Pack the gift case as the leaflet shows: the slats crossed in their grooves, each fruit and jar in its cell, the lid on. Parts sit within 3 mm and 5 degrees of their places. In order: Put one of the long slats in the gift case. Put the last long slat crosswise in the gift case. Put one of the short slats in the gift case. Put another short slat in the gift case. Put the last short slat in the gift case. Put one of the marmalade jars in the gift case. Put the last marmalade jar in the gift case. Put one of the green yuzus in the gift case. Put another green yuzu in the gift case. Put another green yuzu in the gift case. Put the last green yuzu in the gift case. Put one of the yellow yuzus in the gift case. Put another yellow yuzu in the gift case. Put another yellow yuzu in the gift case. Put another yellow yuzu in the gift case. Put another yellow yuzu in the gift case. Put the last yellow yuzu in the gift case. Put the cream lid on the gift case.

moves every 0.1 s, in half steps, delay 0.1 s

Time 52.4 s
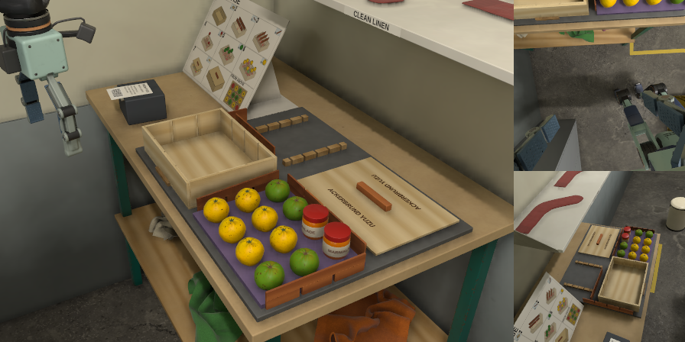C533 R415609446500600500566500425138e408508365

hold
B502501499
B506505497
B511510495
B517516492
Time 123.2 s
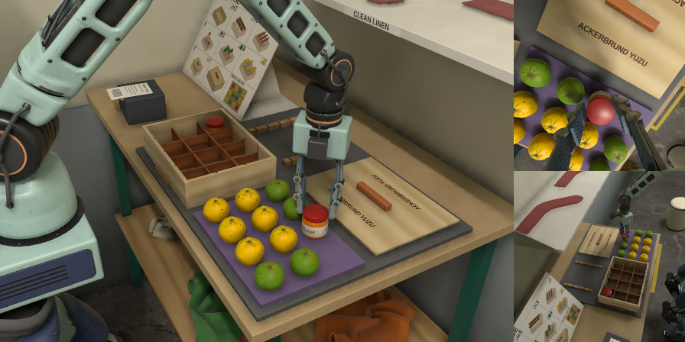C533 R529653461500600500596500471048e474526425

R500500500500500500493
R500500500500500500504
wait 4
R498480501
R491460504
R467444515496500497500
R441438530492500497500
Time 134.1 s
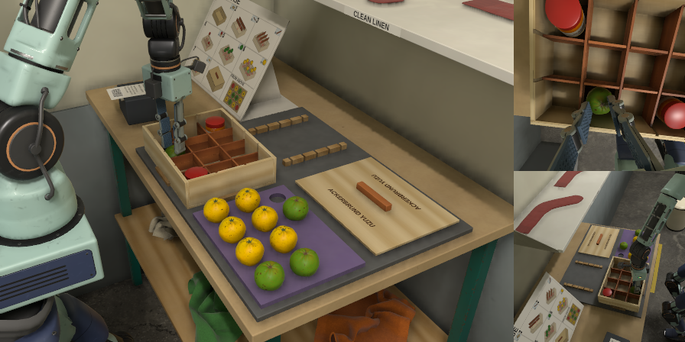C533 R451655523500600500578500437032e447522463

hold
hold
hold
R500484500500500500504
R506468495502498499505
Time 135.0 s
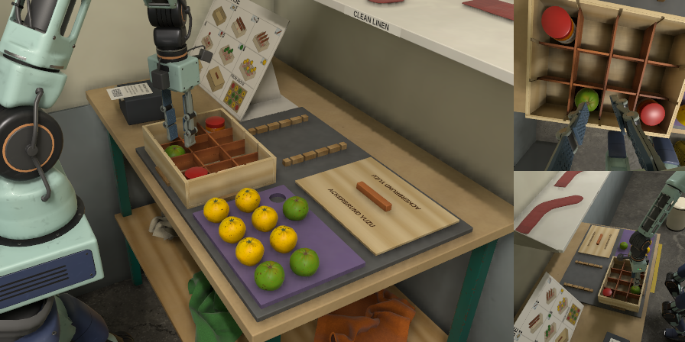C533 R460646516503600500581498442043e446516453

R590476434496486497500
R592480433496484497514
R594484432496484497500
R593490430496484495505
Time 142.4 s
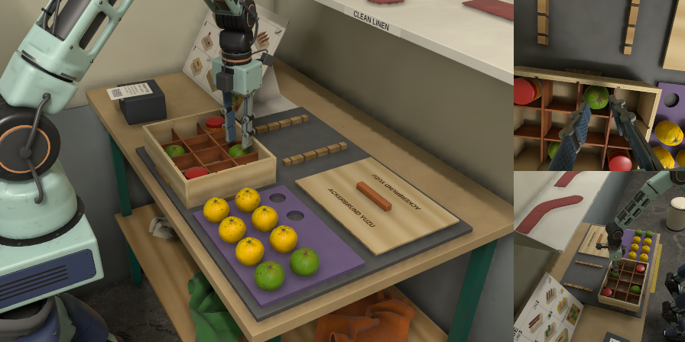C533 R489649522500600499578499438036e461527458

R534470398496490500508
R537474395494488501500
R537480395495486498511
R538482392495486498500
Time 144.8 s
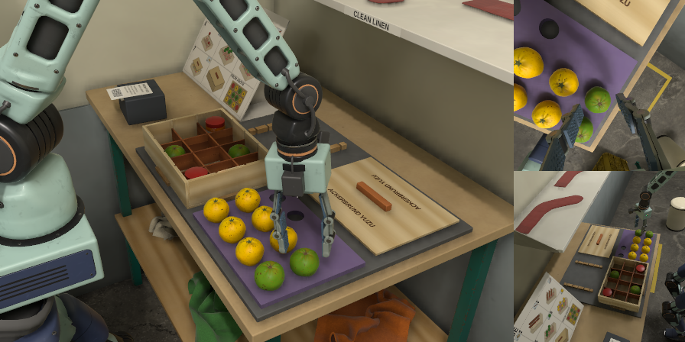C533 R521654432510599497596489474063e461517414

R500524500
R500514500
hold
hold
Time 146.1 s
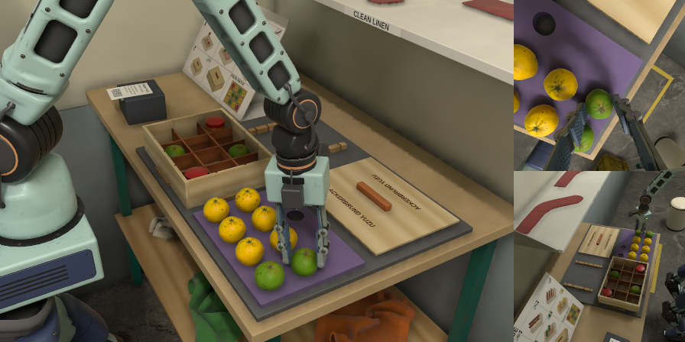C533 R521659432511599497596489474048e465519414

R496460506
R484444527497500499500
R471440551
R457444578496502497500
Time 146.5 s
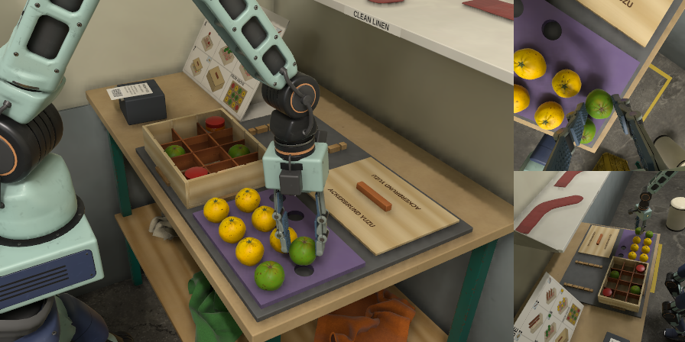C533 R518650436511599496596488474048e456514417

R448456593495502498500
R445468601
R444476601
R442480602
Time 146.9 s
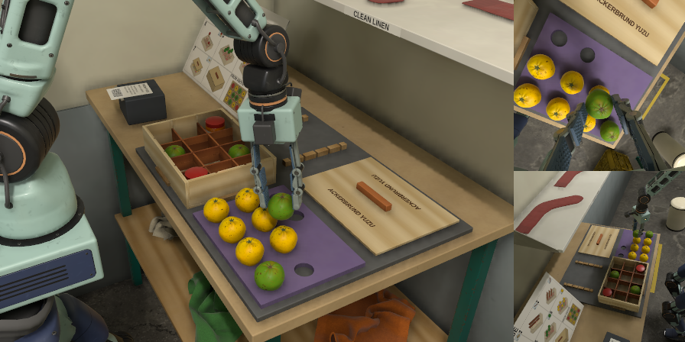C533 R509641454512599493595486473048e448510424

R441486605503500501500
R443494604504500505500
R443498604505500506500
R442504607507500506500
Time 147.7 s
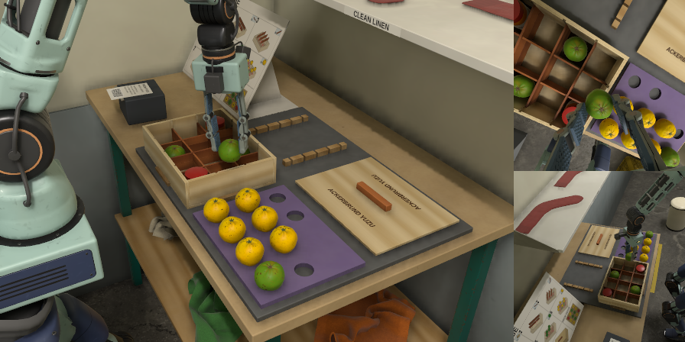C533 R482640502506600498596494472048e451515443

R442520602503500505500
R444524597503502505500
R450528587503502505500
R465532563503500505500
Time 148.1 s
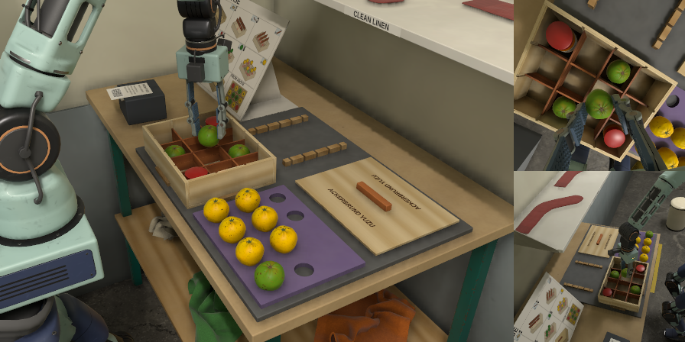C533 R469645524502600499596498471048e454523458

R479530536
R492518515
hold
hold
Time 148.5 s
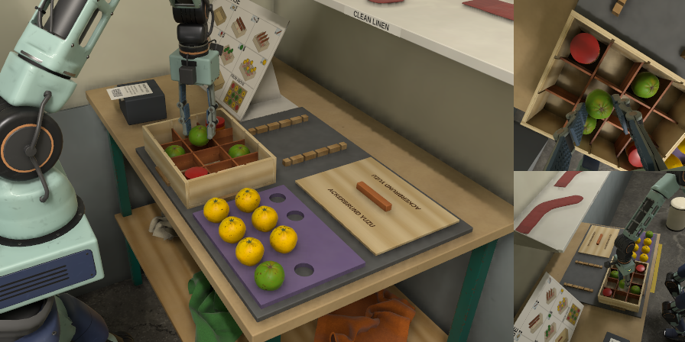C533 R465650531500600500596500471048e455526463

hold
R502512499
R502524499
R501524497
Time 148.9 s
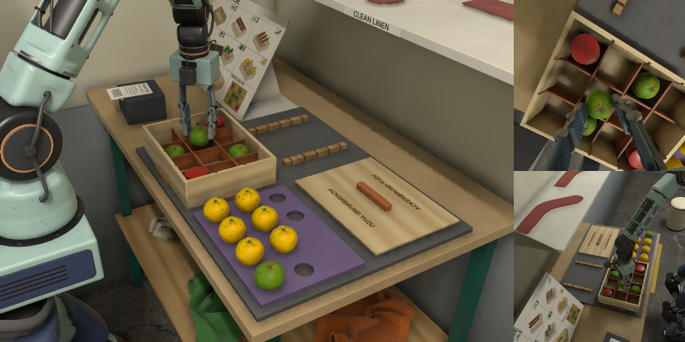C533 R465651531500600500596500471048e456527464

R500518500500500500507
R500510500
hold
hold
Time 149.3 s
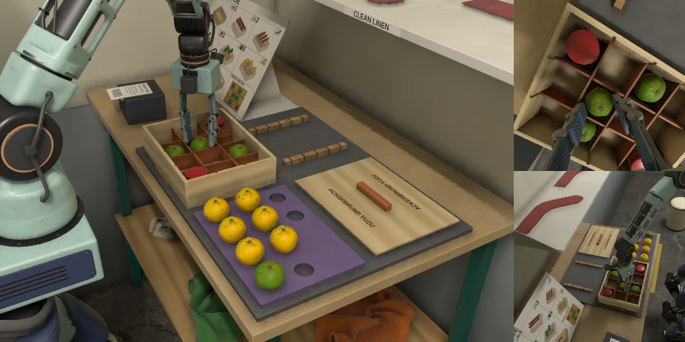C533 R465655531500600500596500471055e457528465

R499500498500500500477
R500500500
hold
hold
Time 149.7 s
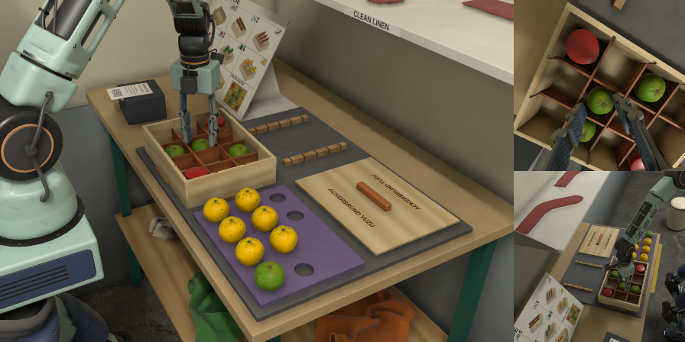C533 R465655531500600500596500471046e457528465

hold
hold
hold
hold
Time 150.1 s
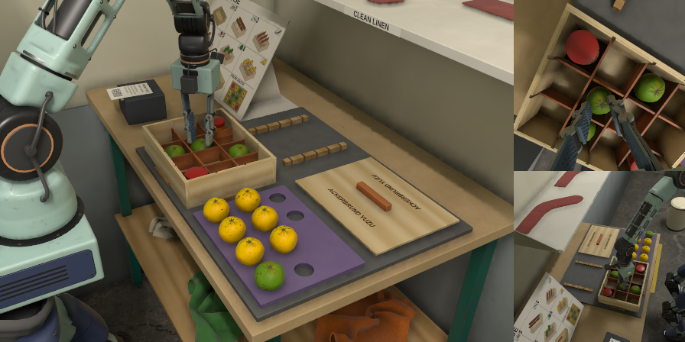C533 R465655531500600500596500471032e457528465

R499486498500500500504
R503470492
R512466468
R523470441499500498504
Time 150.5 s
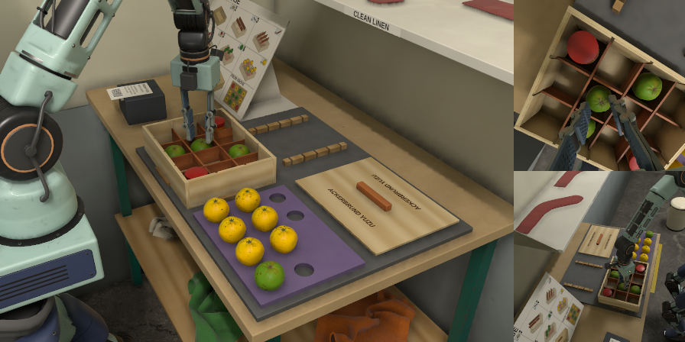C533 R466651530500600500596500471036e455525461

R533474414
R539478398499498498506
R541482390498498496500
R540484391496500497509
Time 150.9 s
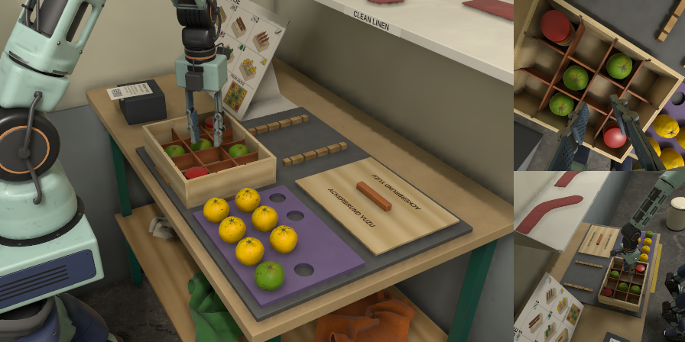C533 R472646513502600500596498472046e453518450

R540486391496500497500
R541488388496500497510e478474438
R541492388498500496500
R541494390498500496503
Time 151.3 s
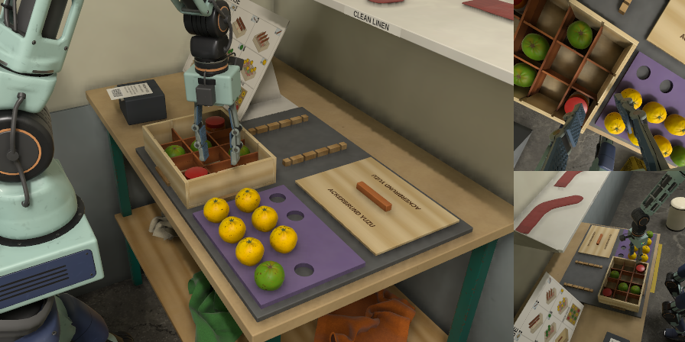C533 R481643489504600499596496472060e447511435

R541498393496498497500
R542502388496498497500
R541506390496500497500
R541508390496500497500
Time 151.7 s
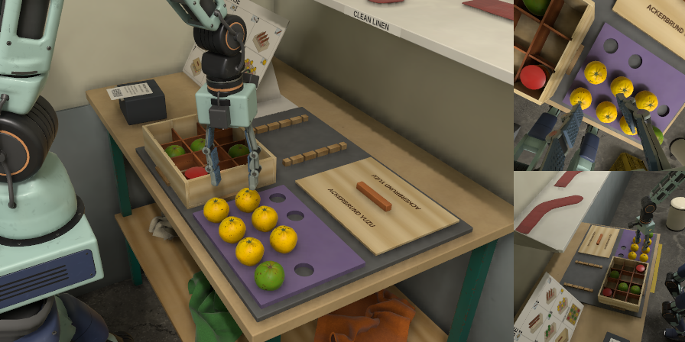C533 R491643461506600498596493473063e442508424

R540510391498500496500
R541512390498500496500
R539516394496500495500
R537518403
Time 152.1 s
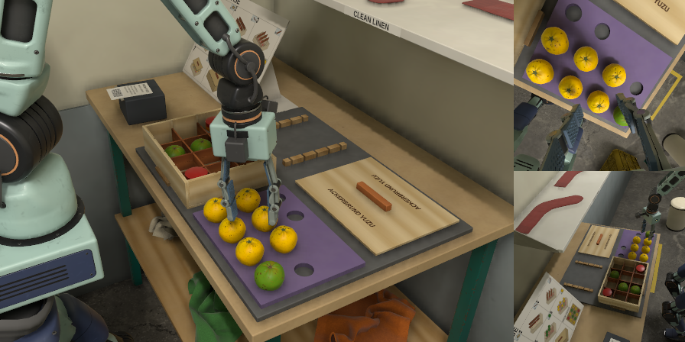C533 R500645437509600498596491473063e443508417

R526522428
R516522455498500496500
R507512481
R500502496
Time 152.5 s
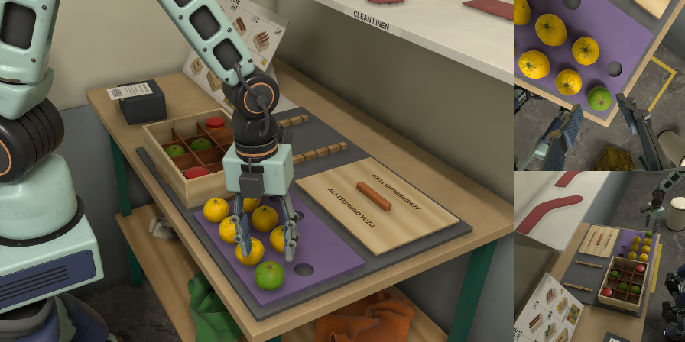C533 R505650423510599497596489473063e447510413

hold
hold
R501512502
R501526502
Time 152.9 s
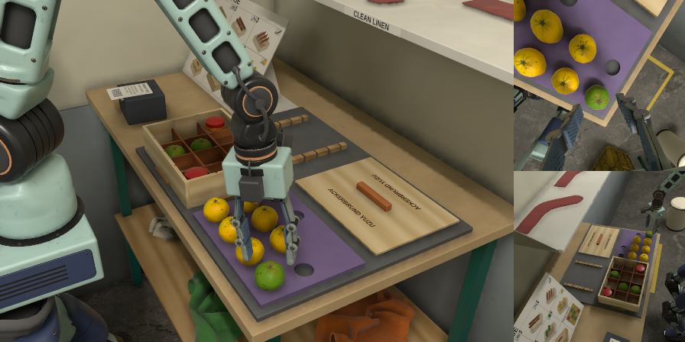C533 R505650423511599496596489473063e448510413

R500532500
R500530500
R500526500
R501524502
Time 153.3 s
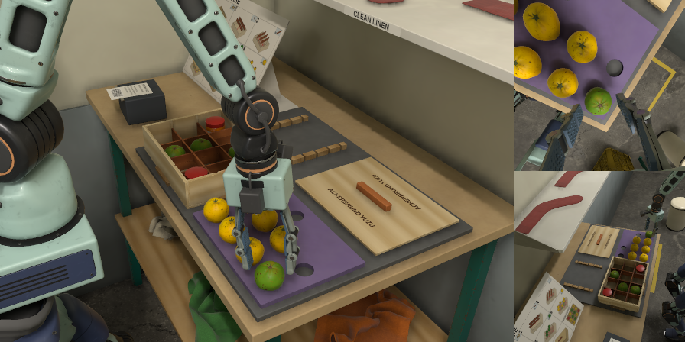C533 R505656423511599496596489473063e454513413

R498514501
hold
hold
R500500500500500500482
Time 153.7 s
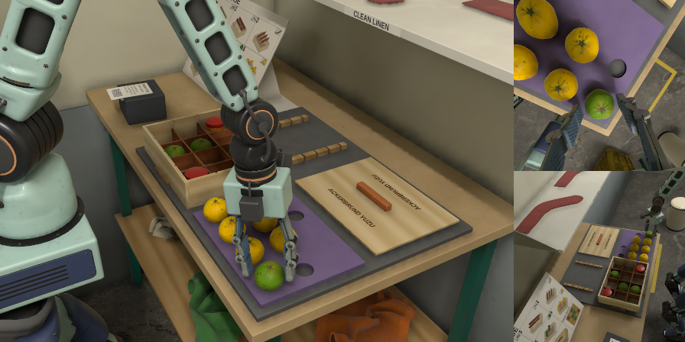C533 R505659424511599496596489473063e455513414

hold
hold
R500500500
hold
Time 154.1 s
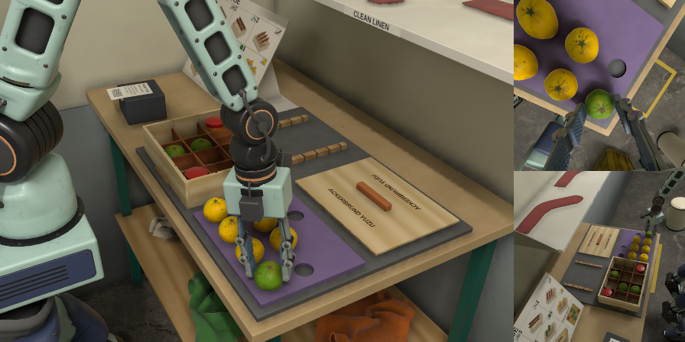C533 R505659424511599496596489473050e455513414

hold
R500480500
R498460505500500500497
R491446528501500502497
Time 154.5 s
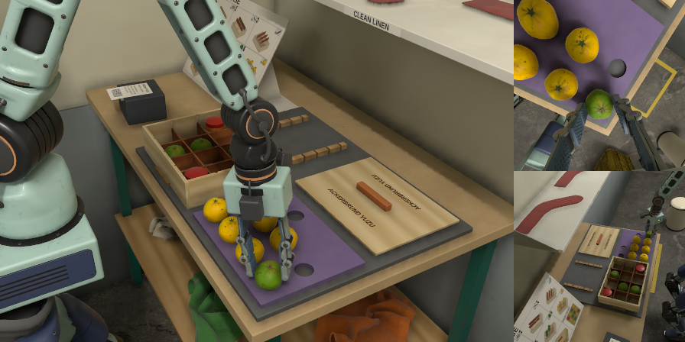C533 R505657424511599496596489473048e454513414

R483442554
R474448581502500504500
R465462600502500504500
R463474610502500504500
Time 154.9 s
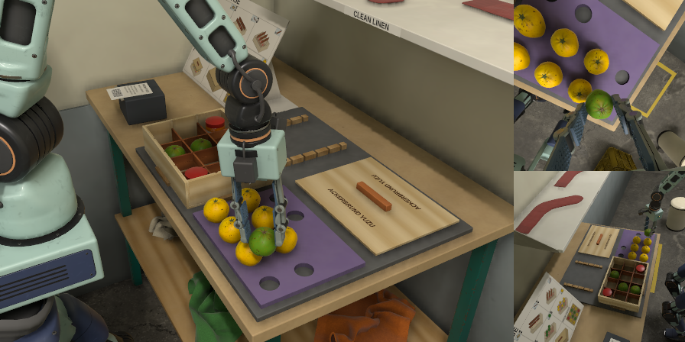C533 R500644437509600497596490473048e441507419

R461482615503500505500
R461486615
R463490614502502504500
R461492615503502505500e523510527
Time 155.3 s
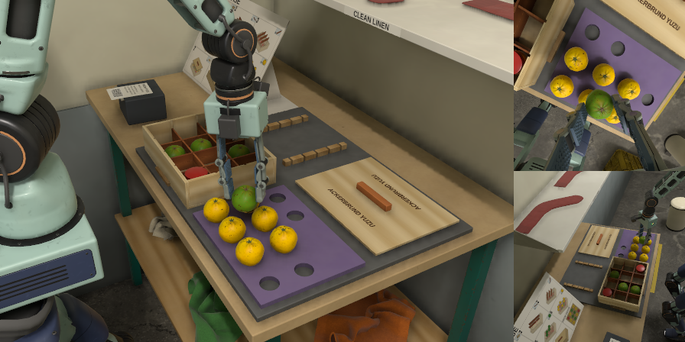C533 R492640462507600497596493473048e441508426

R459494616503500505500
R462496613504500505500
R461498615504500505500
R461504615
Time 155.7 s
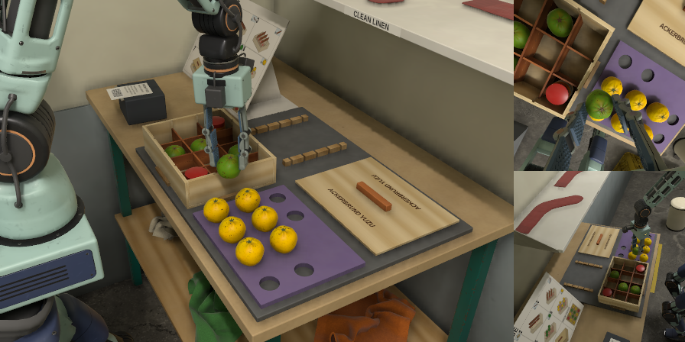C533 R483639487503600499596496472048e447511435

R462510613502500504500
R466524602
R472538586504500503500
R481542555504500503500
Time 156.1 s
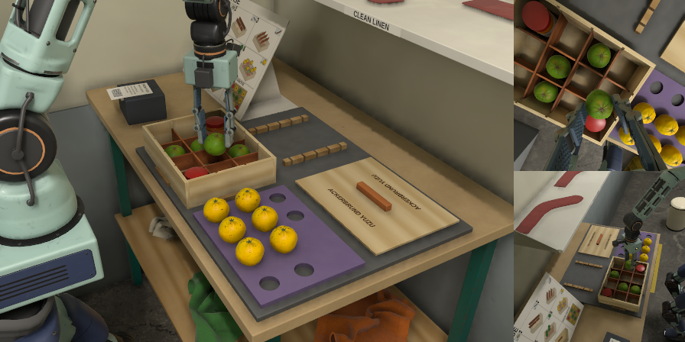C533 R475643511501600498596498472048e454519449

R492540526
R499524507
R498508501503500501500
hold
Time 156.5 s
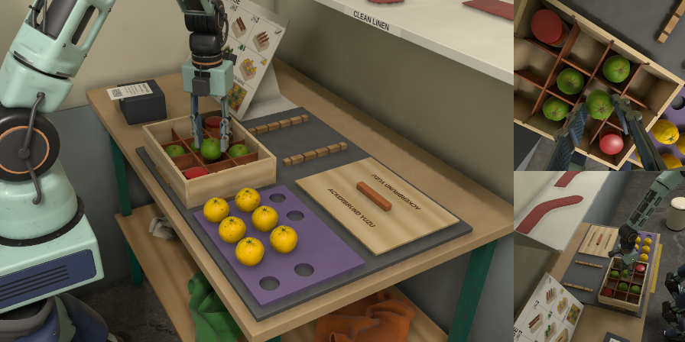C533 R474650516500600499596500472048e457522453

hold
R500510500
R499522498
R499526498
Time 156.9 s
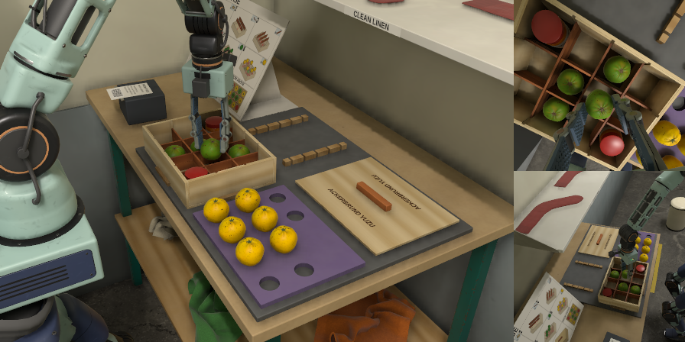C533 R473651516500600500596500472048e457522453

R500520500500502500507
R500510500
hold
hold
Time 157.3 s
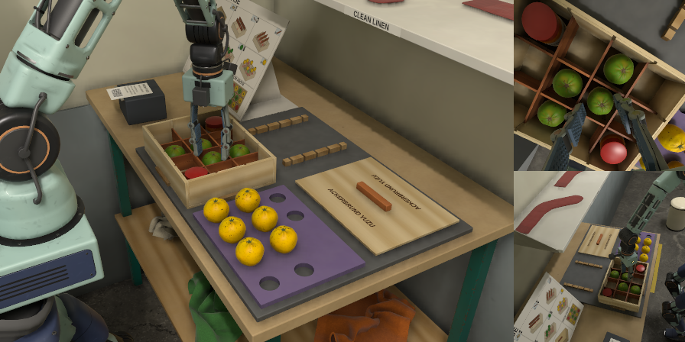C533 R473655516500600500596500471055e459524455

R500500500500498500477
hold
R500500500500500500500
hold
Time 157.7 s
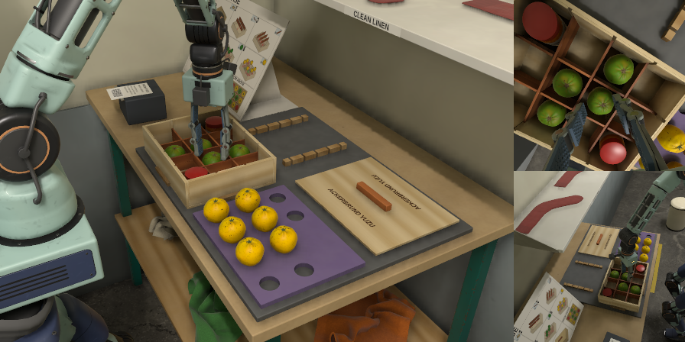C533 R473655516500600500596500472039e459524455

hold
hold
hold
hold
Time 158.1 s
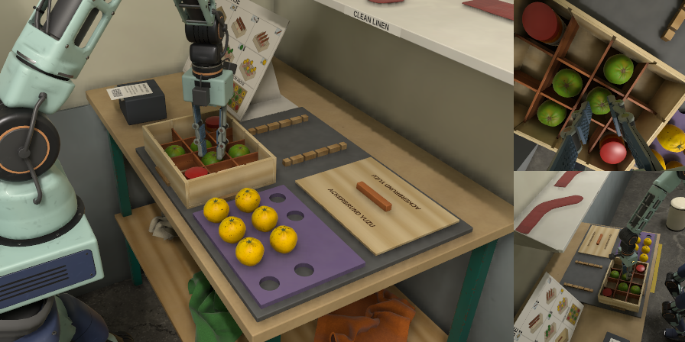C533 R473655516500600500596500472032e458524455

R500486500500498500504
R501472497500492500500
R507462490499478498500
R513458481498462496510
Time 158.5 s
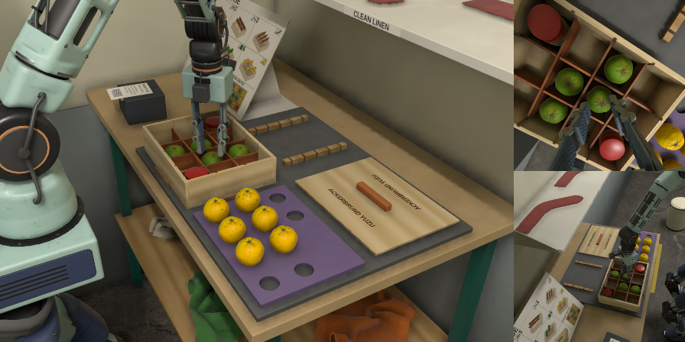C533 R473651516500600500597500476036e457521452

R522456463496450495500e497480455
R532456445493444494516
R540464435493442494500
R541476432493442494512
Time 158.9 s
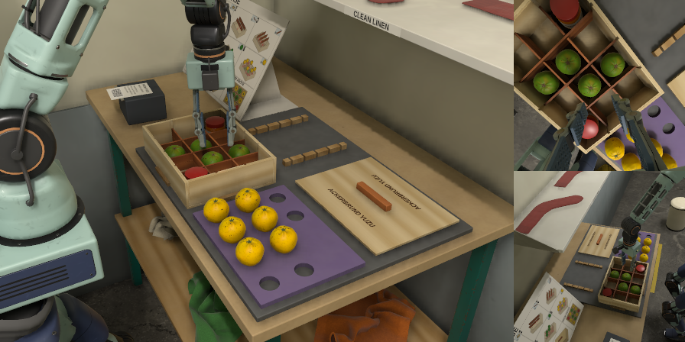C533 R478642508504600498599496509052e456518444

R540488430493442494500
R540498430494440496500
R542512430496440495500
R541524432497442495500
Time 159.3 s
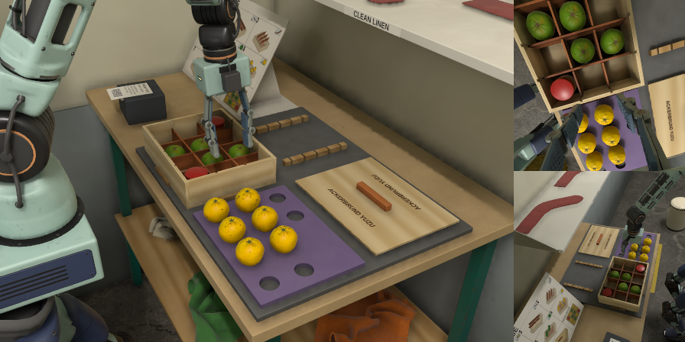C533 R487639493509600496585494552064e454514433

R536532444495442494500
R527538454495446494500
R516536473496458495500
R507526488496472497500
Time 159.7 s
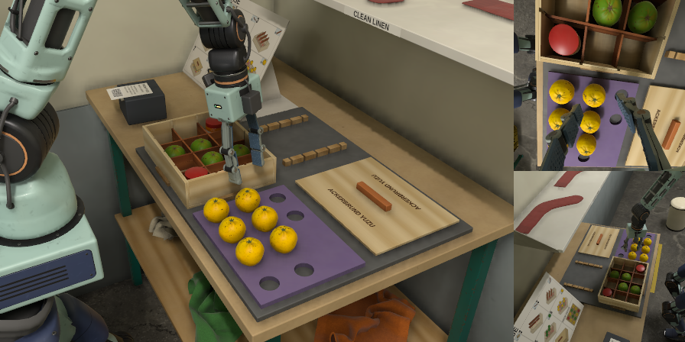C533 R495647479514599499552494585064e457515426

R503512496496486497500
hold
R500500500500500500500
hold
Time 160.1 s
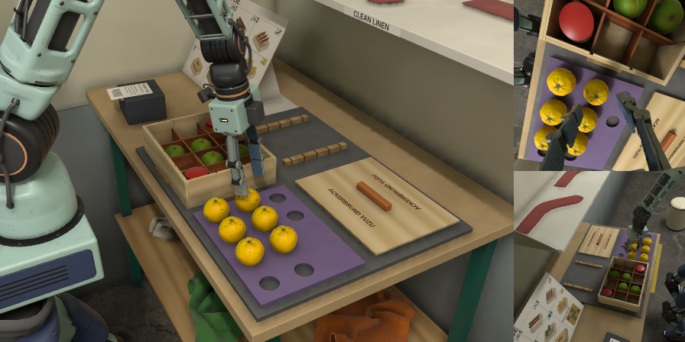C533 R496649478516599499543494590064e458515427

hold
R500512500
R500524500
R500530500
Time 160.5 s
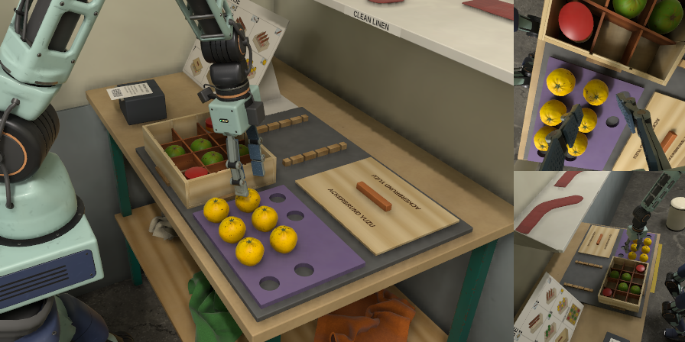C533 R496651478515599499543494590064e460516428

R499528498
R499526498
R500522500
R500514500
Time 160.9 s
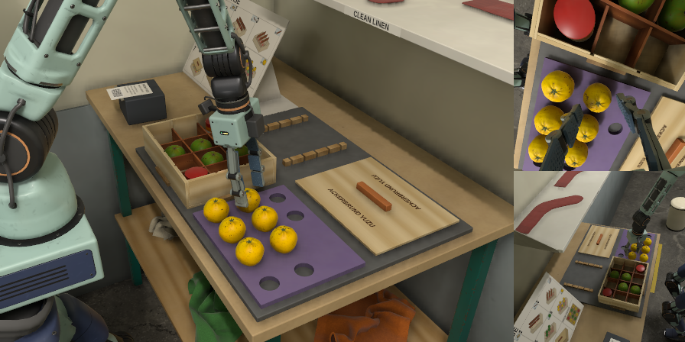C533 R496657478515599499544494590064e463519430

R500504500
hold
R500498500500500500481
hold
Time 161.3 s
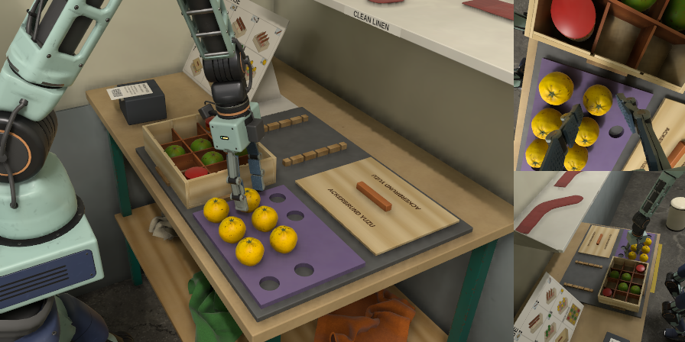C533 R496658478515599499544494590064e464519431

hold
hold
hold
hold
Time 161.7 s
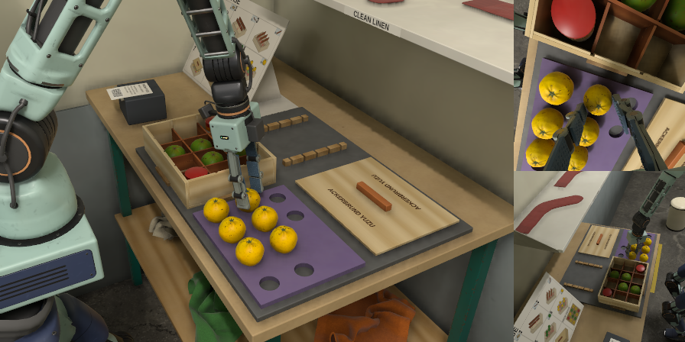C533 R496658478515599499544494590048e464519431

hold
R500500500500500500496
hold
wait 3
R501484502
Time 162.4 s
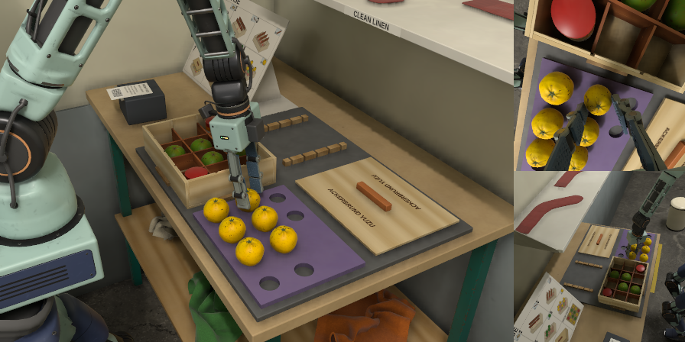C533 R496658478515599499544494590047e464519431

R497464504
R486442513498498501500e470478479
R473428528498496501500
R457430549496496502500
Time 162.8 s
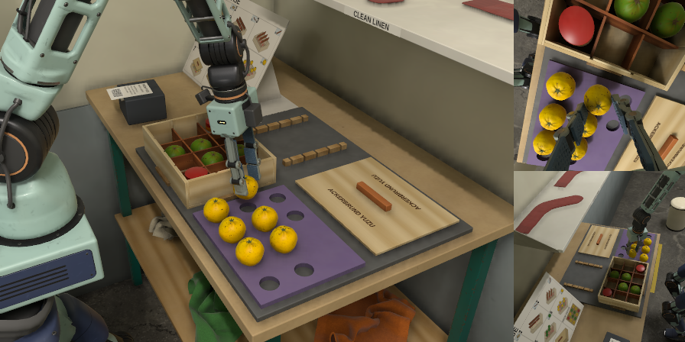C533 R493647481515599498542495590047e457514427

R440442565495496503500
R433454578495494504500
R428466582498492505500
R427482585502492508500
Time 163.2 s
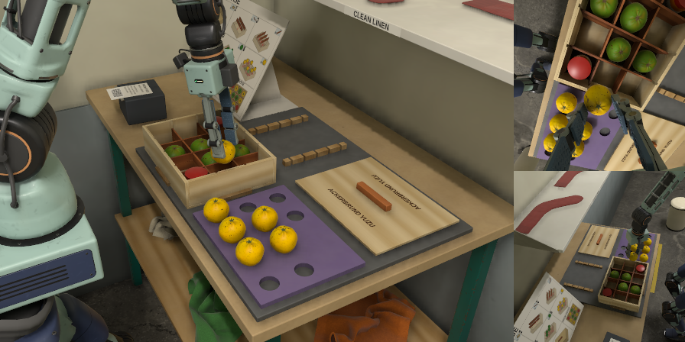C533 R479636497513599496538499592047e452513433

R426494587504494509500
R426506587504494509500
R426512587504494509500
R430516586504494509500e525536559
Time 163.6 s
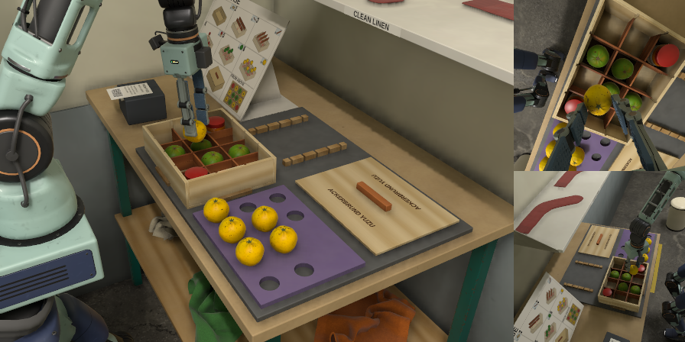C533 R462637517507600498534499594047e456518445

R431520583503494507500e523540564
R432526580503494507500e514540568
R437530573503494507500
R457532551503496505500
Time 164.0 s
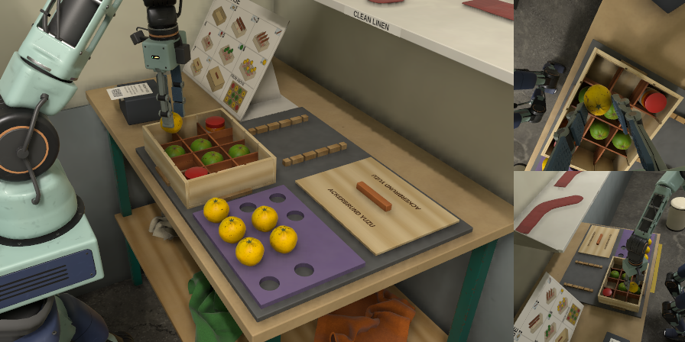C533 R449641532502600499530500595047e459525456

R477528526502498504500
R492516511
hold
hold
